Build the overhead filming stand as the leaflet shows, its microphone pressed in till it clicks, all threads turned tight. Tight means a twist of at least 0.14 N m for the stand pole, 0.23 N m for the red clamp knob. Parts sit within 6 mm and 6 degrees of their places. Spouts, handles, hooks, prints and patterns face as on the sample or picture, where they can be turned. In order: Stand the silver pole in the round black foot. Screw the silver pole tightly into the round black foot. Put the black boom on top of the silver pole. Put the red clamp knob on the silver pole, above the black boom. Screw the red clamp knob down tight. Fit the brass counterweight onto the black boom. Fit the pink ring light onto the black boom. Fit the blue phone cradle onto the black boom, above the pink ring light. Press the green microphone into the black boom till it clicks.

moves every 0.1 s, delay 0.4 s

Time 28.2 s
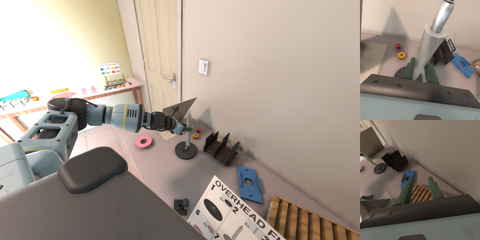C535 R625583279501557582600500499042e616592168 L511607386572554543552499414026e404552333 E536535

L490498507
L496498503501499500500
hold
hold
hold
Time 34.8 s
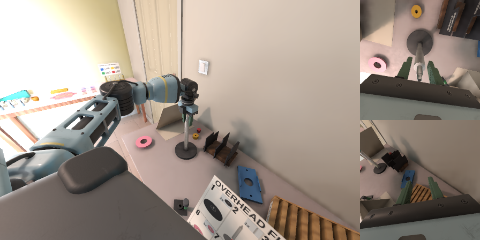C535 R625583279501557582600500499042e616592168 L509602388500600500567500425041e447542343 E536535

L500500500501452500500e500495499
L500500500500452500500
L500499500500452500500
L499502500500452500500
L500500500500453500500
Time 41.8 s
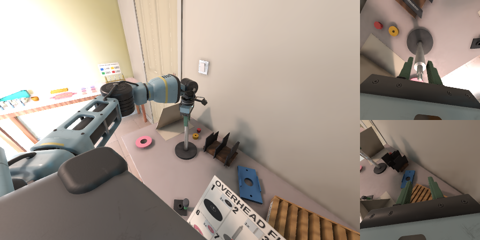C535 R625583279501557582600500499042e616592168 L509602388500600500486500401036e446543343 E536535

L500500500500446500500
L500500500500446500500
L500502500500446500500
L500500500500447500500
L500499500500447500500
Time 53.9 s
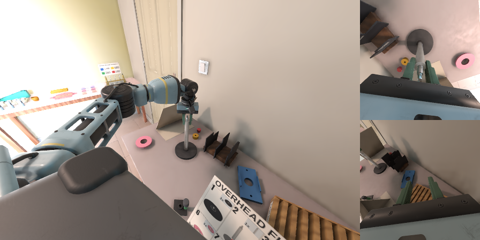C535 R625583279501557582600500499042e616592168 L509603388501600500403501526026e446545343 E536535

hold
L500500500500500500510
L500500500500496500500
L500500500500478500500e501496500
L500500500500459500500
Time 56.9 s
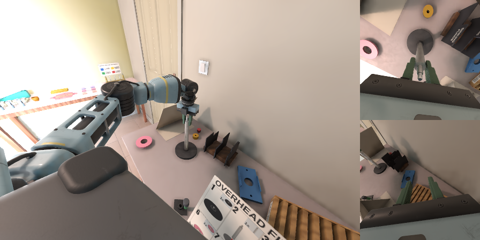C535 R625583279501557582600500499042e616592168 L509603389500600500586500449026e447543343 E536535

L500500500500541500500
L500500500500551500500
L500500500500553500500
L500500500500553500500
L500500500500553500500
L500500500500553500500
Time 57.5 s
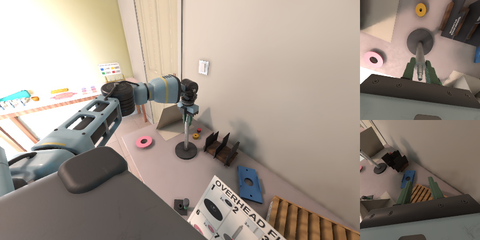C535 R625583279501557582600500499042e616592168 L509603389500600500558500419026e446543343 E536535

L500500500500553500500e501498500
L500500500500553500500
L500500500500553500500
L500500500500553500500
L500500500500554500500
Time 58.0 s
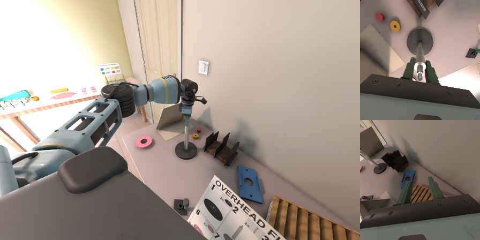C535 R625583279501557582600500499042e616592168 L509603389501600500465500406026e446544343 E536535

L500500500500554500500
L500500500500553500500
L500500500500553500500
L500500500500549500500
L500500500500531500500
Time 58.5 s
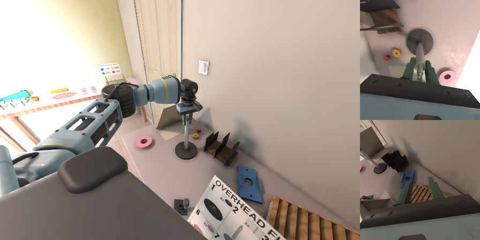C535 R625583279501557582600500499042e616592168 L509603389501600500403501477026e447545343 E536535

L500500500500512500500
hold
hold
L500500500500500500510
L500500500500497500500
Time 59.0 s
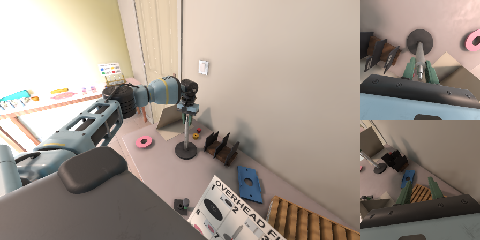C535 R625583279501557582600500499042e616592168 L509604389500600500414501551026e447546343 E536535

L500500500500478500500e499496500
L500500500500458500500
L500500500500449500500
L500499500500447500500
L500500500500447500500
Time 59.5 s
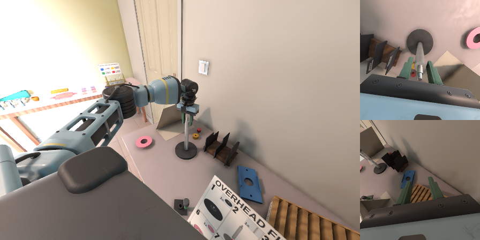C535 R625583279501557582600500499042e616592168 L509604389500600499412501547036e447545343 E536535

L500500500500447500500
L500500500500447500500
L500500500500446500500e500496500
L500500500500447500500
L500500500500447500500
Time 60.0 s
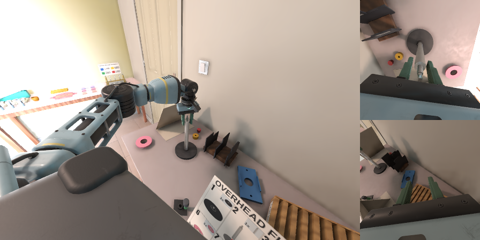C535 R625583279501557582600500499042e616592168 L509603389501600500410500456036e446545343 E536535

L500500500500447500500
L500500500500446500500
L500500500500446500500
L500500500500447500500
L500500500500447500500
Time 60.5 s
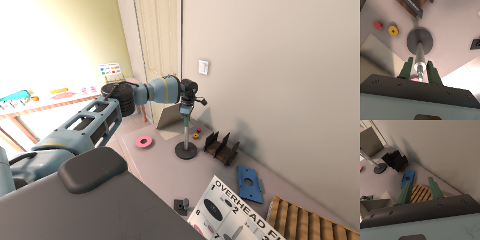C535 R625583279501557582600500499042e616592168 L509603388501600500486500401036e446543343 E536535

L500500500500450500500e501495499
L500500500500469501500
L500499500500489500500
L500502500500498500500
L499500500500500500493
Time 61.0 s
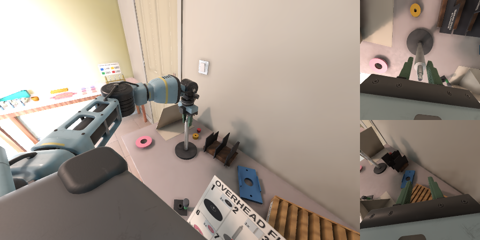C535 R625583279501557582600500499042e616591168 L509603388501600500575499434036e446543343 E536535

hold
L500500500500500500493
L500500500500500500493
hold
hold
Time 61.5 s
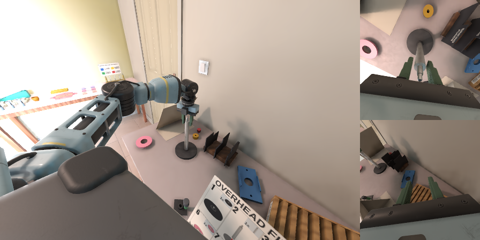C535 R625584279501557582600500499042e616592168 L509604389500600500586500449029e447542343 E536535

L500500500500504500493
L500500500500522500504
L500500500500541500500
L500500500500551500500
L500500500500553500500
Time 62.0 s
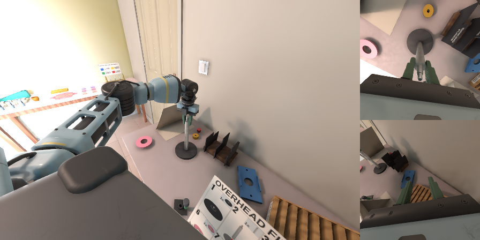C535 R625584279501557582600500499042e616592168 L509604389500600500585500447026e447542343 E536535

L500500500500553500500
L500500500500554500500
L500500500500554500500
L500500500500553500500
L500500500500553500500
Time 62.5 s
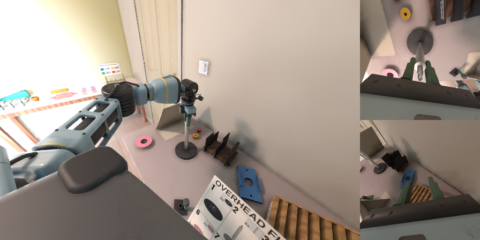C535 R625583279501557582600500499042e616592168 L509604389500600500514500401026e447544343 E536535

L500500500500553500500e500498500
L500500500500553500500
L500500500500553500500
L500500500500553500500
L500501500500554500500
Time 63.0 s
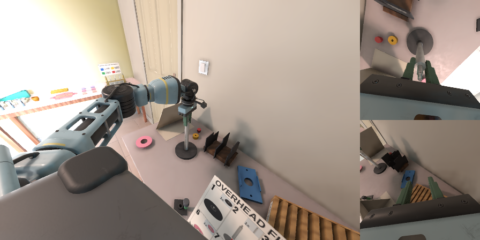C535 R625584279501557582600500499042e616592168 L509604389500600500425500434026e447544343 E536535

L500501499500556500500
L500501499500552500500
L499501499500534500500
L499501500500515500500
hold
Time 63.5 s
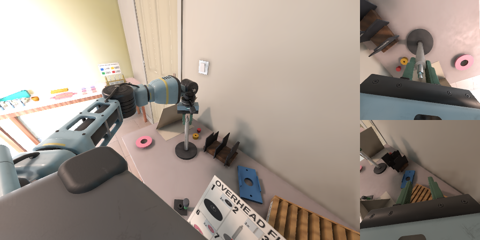C535 R625583279501557582600500499042e616592168 L509604389500600500403500523027e447545343 E536535

hold
L500501500500501500512
L500500500500500500500
hold
hold
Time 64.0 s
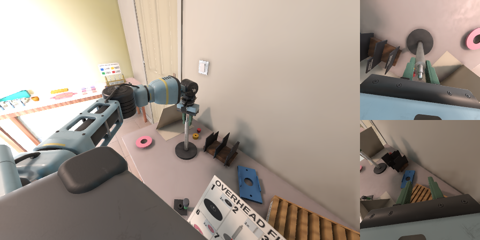C535 R625583279501557582600500499042e616592168 L509604389501600500413501550026e447546344 E536535

hold
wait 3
R503504497499499500508 L500496500
R508508493497498499500 L500490500
R514515486495497499500 L500480500
R520522480492495498500 L500472499
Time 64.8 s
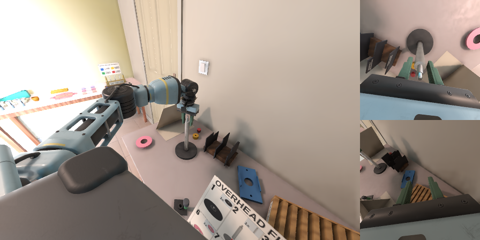C535 R625583279501557582600500499042e616592168 L509604389501600500413501550038e447546343 E536535

R525528475490494498500 L500466499
R529531473489493497500 L500465499
R530534471488493497500 L501469498498497499500
R530533471488493497500 L501477494497494498500e499488499
R530532471489493497500 L500490490495491497500e494494500
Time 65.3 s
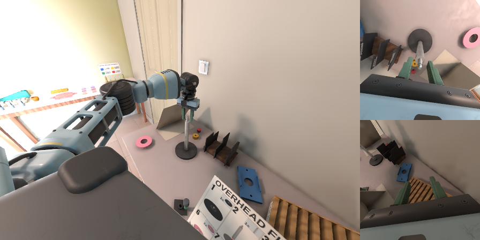C535 R632591272497564577600498505050e616589163 L509594389501600500413501550038e447542343 E536535

R530532471489493497500 L499499486493487496500
R531533470488493497500 L500506483492485496500
R531532471488493497500 L500508482491484495500
R531532471488493497500 L501510482491483495500
R531532470488493497500 L500510482491483495500
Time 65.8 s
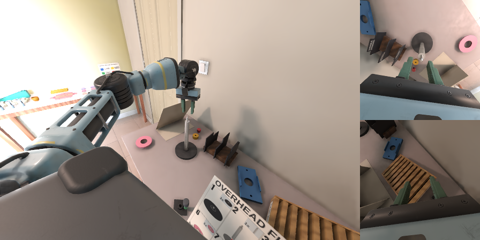C535 R648609256491579561598496519050e617584157 L509582385504600494409506540038e446536343 E536535

R531532470488492497500 L501509481491484495500
R530532470488493497500 L501509482491484495500
R527529473489494497500 L501508483491484495500
R524525477491494497500 L501509483491483495500
R517517484494496498500 L501508483491483495500
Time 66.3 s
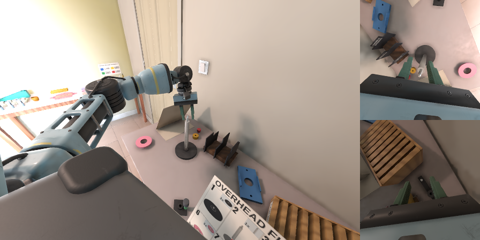C535 R666628239488591538594498535050e620581161 L509587374518596481402520506038e435541343 E536535

R510511490496498499500 L501509482491484495500
R505505495497499499500 L501508483491484495500
L501509483491484495500e479505494
R501500500 L500508484492483495500e478504493
L500508483492483495500e478505492
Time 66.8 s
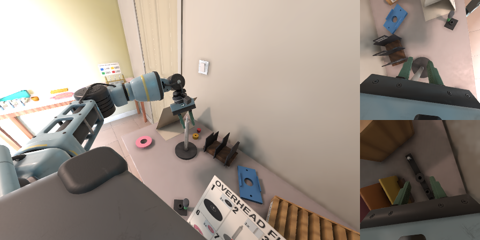C535 R676639228488596524590500544050e622582168 L510592365534590474408526473038e425546341 E536535

L501508483491484494500
L501509484491484494500
L501509485491484495500
L501508485491484495500
L501507484492484495500
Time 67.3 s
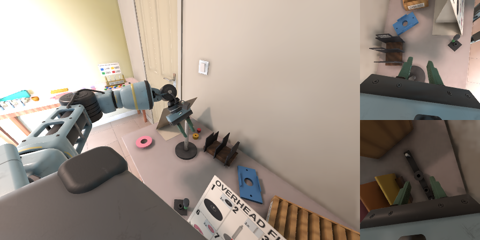C535 R677640228489597523590500544050e622582169 L511596356550582473424528442038e414549337 E536535

L500508484492483495500
L500508485491483495500
L500509485491484495500
L500508485492484495500
L500508485491484495500
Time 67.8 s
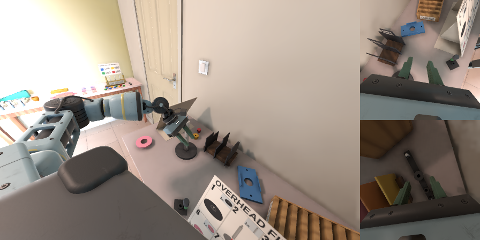C535 R677640228488597523590500544050e622582169 L511601348565573478448522418038e404552332 E536535

L500508485491484495500
L500509486492484495500
L500508487492485496500
L499507488493486496500
L500505491495490497500
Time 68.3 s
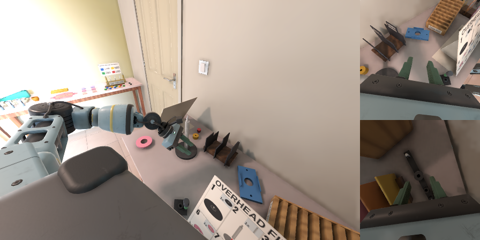C535 R677640228488597523590500544050e622582169 L511605340577563489477511403038e396554328 E536535

L500502494496494498500
hold
hold
hold
hold
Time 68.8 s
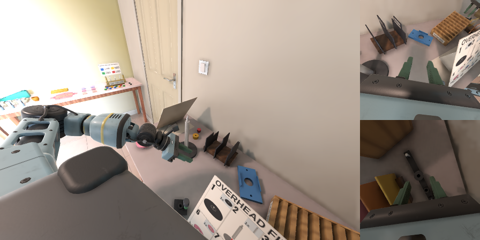C535 R677640228488597523590500544050e622582169 L511608334582557499498501400038e393555325 E536535

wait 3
E492500
E470500
E438500
E404500
E377500
E362500
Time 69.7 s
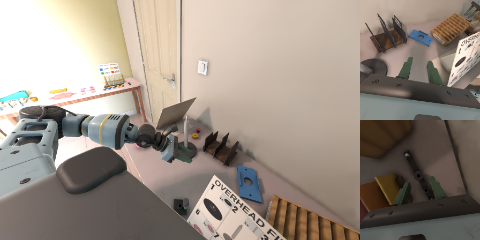C535 R677640234488597522588500547050e624582174 L507608335582557502502500400038e390555321 E534535

E362500
E376500
E404500
E440500
hold
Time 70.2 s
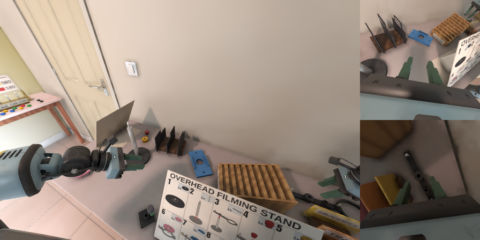C535 R640640336477597511545500589050e632582255 L444608320566557549559500420038e355555241 E499535

hold
hold
hold
hold
hold
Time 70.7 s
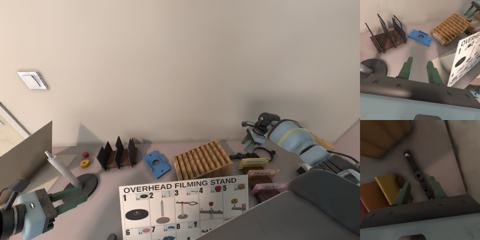C535 R596640377475597503512500599050e614582298 L416608296546557568583500444038e359555192 E479535

R499504499
R499510499
R498519498
R496526497
R496529497e493515498
R497526498
R498521499
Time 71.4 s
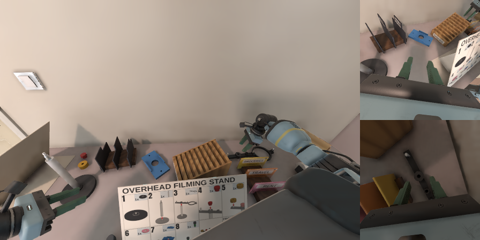C535 R595644377475597503512500599050e613584298 L416608296545557568583500444038e359555192 E479535

R498514500
R498510500
R499506500
R500503500
hold
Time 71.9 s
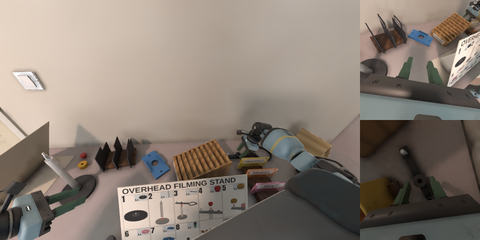C535 R593656375474597503512500599050e610589298 L416608295545557568583500444038e359554191 E479535

hold
hold
R500500500500500500460
R501500500500500500460
R501500500500500500460
R500500500500500500467
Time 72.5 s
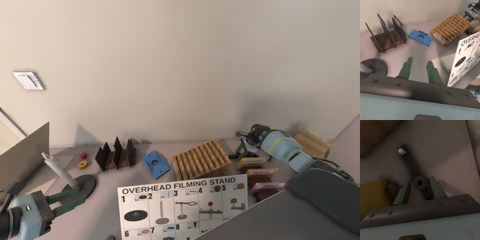C535 R593658375474597503512500599050e609589298 L416608295545557568583500444038e359555191 E479535

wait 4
R500497500
R500493500
R501484500
R502476500500501500500
R506467502500503500500
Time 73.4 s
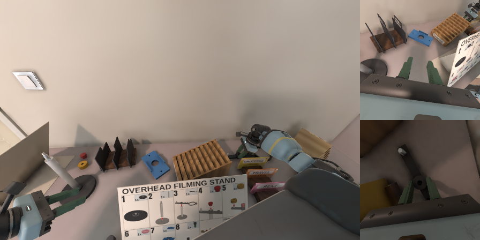C535 R593658375474597503512500599033e610589298 L416608295545558568583500444038e359555191 E479535

R509460504500506500500
R510454505500509500500
R509452505500512500500
R504451503500514500500e511484497
R496451500500514500500e510486496
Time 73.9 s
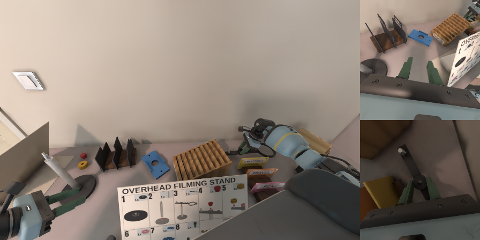C535 R595644376474596504517500599033e615584297 L416608295545557568583500444038e359555191 E479535

R488452496500514500500e509486496 Le500497501
R481454493500514500500
R475457490500514500500 L500500500
R470461489499514500500
R467462488500514500500
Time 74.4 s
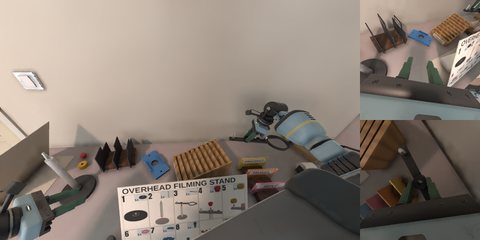C535 R595618377476596511541500591033e620575295 L416608295545558568583500444038e359554191 E479535

R464466487500514500500
R462468486500514501500
R461471486499513501500e491496513
R465475486499512500500e491493514
R469479488499511500500e492491513
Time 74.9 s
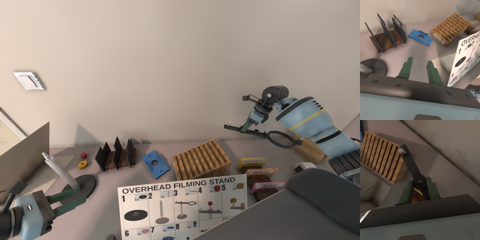C535 R579597371480596518564499577033e621571296 L416609296545558568583500444038e359554192 E479535

R477484491500508500500e494491509
R486491494500505500500e496494506
R493496497e498497503
hold
hold
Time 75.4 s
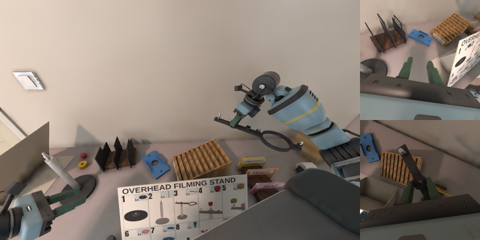C535 R562584365484596522579499561033e617567302 L416608295545557568583500444038e359554191 E479535

hold
hold
B501502502
B502505505
B504509509
B506513512
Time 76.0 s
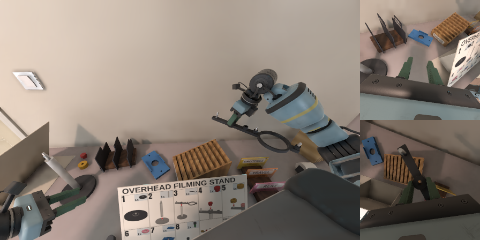C535 R560583364484596522580499560033e617567303 L416608295545557568583500444038e359554192 E479535

B508516515
B510519519
B511522522
B512526525
B513529528
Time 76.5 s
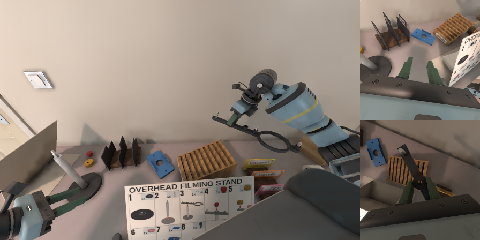C535 R560584364484596522580500560033e618567302 L416608295545558568583500445038e359554192 E479535

B514531530
R499499500 B515533532
B516535534
B517536536
B517538537
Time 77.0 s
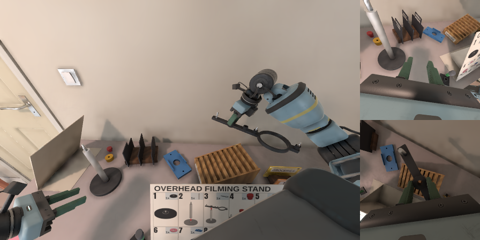C535 R560584364484596522580500560033e620567302 L416608295545558568583500445038e360554193 E479535

B518540538
B518540538
B518540539
B518540539
B518539538
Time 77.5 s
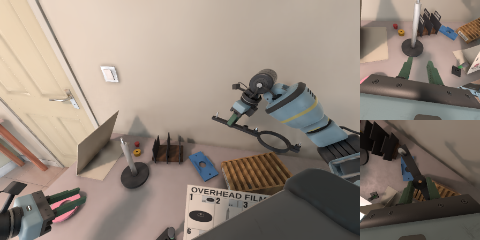C535 R560584364484596522580500560033e617567303 L416608295545558568583500445038e359554191 E479535

B517538537
B517538537
B516536535
B516534533
B515532531
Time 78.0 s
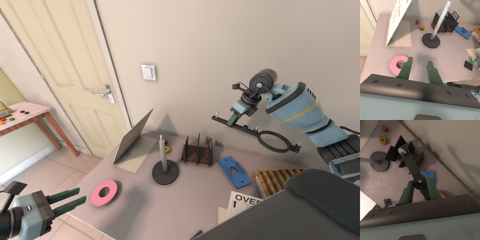C535 R560584364484596522580499560033e617567303 L416608295545558568583500444038e359554191 E479535

B514530529
B513528527
B511524524
B510521521
B508518517
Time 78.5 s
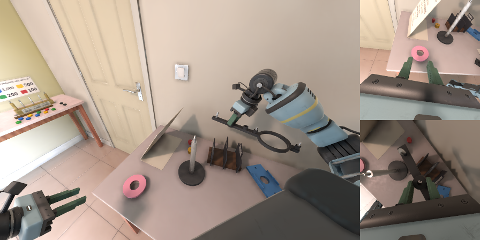C535 R560584364484596522580499560033e620567301 L416608295545558568583500444038e360554193 E479535

B507515514
B505511511
B504507508
hold
hold
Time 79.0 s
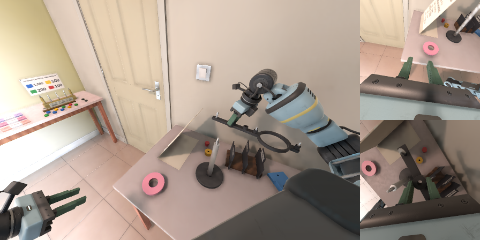C535 R560584364484596522580499560033e617567303 L416608295545557568583500444038e359554191 E479535

hold
hold
hold
hold
hold
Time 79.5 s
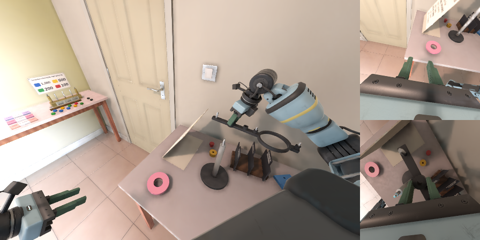C535 R560584364484596522580500560033e617567303 L416608295545558568583500444038e359554191 E479535

hold
R498495497500501500500
R495490494500502500500e501493501
R490482488500504499500e502486502
R486477482500506499500e501481504
R480479475500507500500e500482505
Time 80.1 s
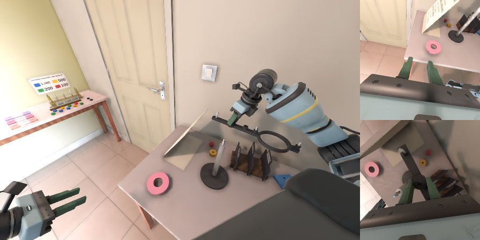C535 R560583364484596522581500559033e617566303 L416608295545558568583500444038e359554191 E479535

R476484471500508500500e499484505
R474496468500509500500e496490505
R474508468499509500500e494499506
R477519473498508499500
R482522479499508499500
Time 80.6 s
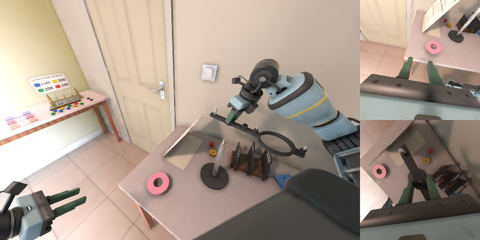C535 R551573353487596525587499549033e617558305 L416608295545558568583500444038e359554191 E479535

R489517486500506500500
R494513490499503500500
R497506495
hold
hold
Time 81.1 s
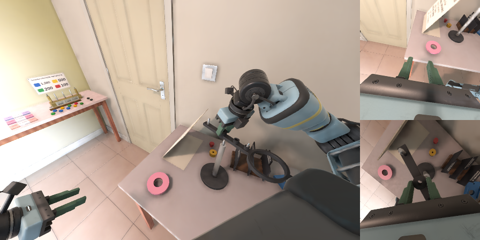C535 R541581340491596527594498535033e614560307 L416608295545557568583500444038e359554191 E479535

hold
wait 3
R504499502
R508499504
R513500507
R515501508
